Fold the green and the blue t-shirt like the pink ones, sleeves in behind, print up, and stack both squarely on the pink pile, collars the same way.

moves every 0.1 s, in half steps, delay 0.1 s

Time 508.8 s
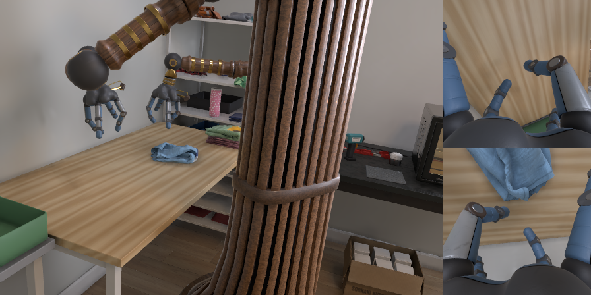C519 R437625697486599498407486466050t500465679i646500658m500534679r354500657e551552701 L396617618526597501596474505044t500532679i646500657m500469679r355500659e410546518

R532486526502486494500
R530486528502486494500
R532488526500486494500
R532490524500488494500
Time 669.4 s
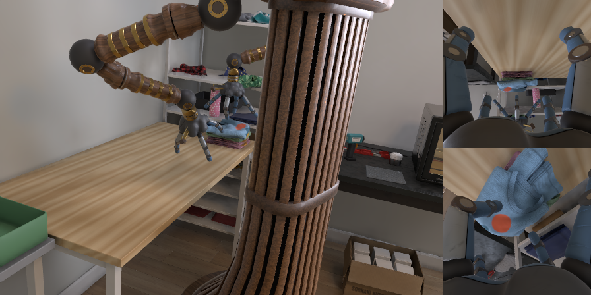C519 R521624756504599510537490592085t500448679i646500658m500552679r356500659e614513739 L484636665522577560414544476195t500610679i610500679m500390679r390500679e394542562

R502526496504500498500e488516502
R502528496504500500500e490518500
R502528494504500500500
R504526494504500498500
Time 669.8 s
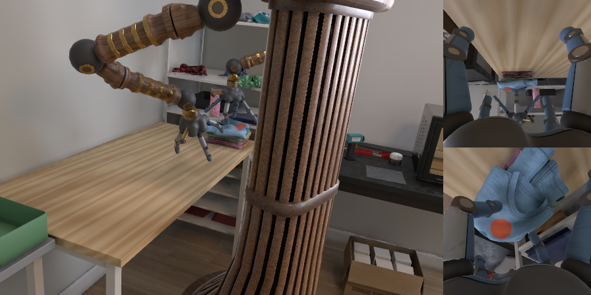C519 R521631756505599512537487592085t500448679i646500658m500552679r356500659e612516739 L484636665522577560414544476195t500610679i610500679m500390679r390500679e394542562

R504524496504500498500
R502524496504500498500
R502520494
R500516494502500500500
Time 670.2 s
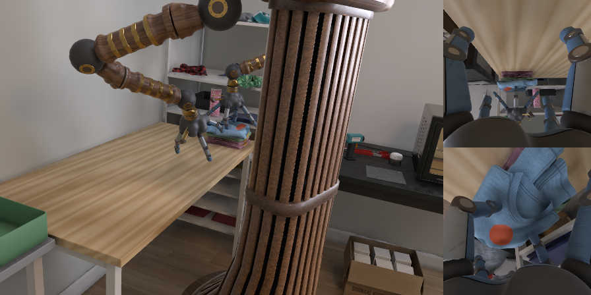C519 R522637755506599515537484592085t500448679i646500658m500552679r356500659e611521739 L485636665522577560414544476195t500610679i610500679m500390679r390500679e394542562

R498508498
R496502500502502500500
R492498502e484498506
R490498504500502500500
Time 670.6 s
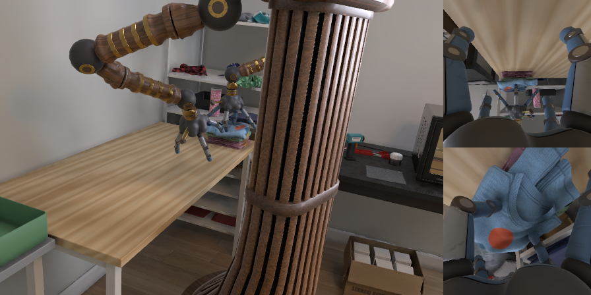C519 R522640755506599516537483591085t500448679i646500658m500552679r356500659e610523738 L485636665522577560414544476195t500610679i610500679m500390679r390500679e394542562

R490498504500504500500
R490498504500504500500
R490496502500504500500
R490496502500504500500
